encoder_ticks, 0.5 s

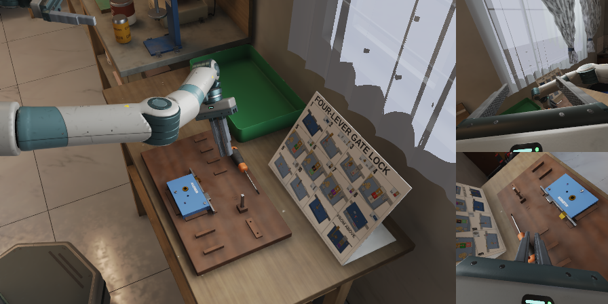R joints 77 35 -92 64 64 -105 6, 673 -464 90, -23 -53 -82, -45 80 -39, 13. L joints 91 33 -79 135 21 -48 -111, 557 -101 512, 56 -83 -7, -83 -55 -12, 128. Torso joints 775. Base. Camera -51 -1135 1125, 51 47 -72, 67 -74 0
2923,2450,999,2779,2771,853,2118,13,3089,2423,1145,3580,2290,1504,789,128,775,0,0,2048

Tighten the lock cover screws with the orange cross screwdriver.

2933,2232,855,2409,2790,913,1499,13,3088,2423,1145,3581,2289,1504,789,128,776,0,0,2048
